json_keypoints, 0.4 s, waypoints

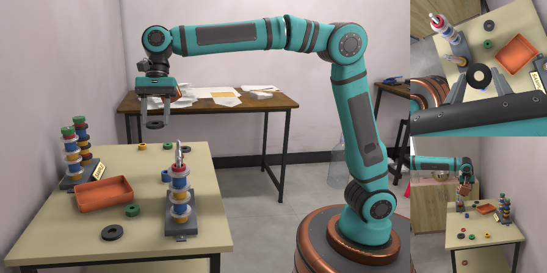R 814 168 224, 3 44 -90, 100 -5 0, 51. Camera 669 1002 489, 1 -94 -35, -100 0 -1
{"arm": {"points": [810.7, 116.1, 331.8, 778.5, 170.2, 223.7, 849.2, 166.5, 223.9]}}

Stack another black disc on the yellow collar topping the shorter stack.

{"arm": {"points": [744.2, 182.4, 329.1, 713.2, 235.0, 221.4, 774.4, 235.1, 221.2]}}
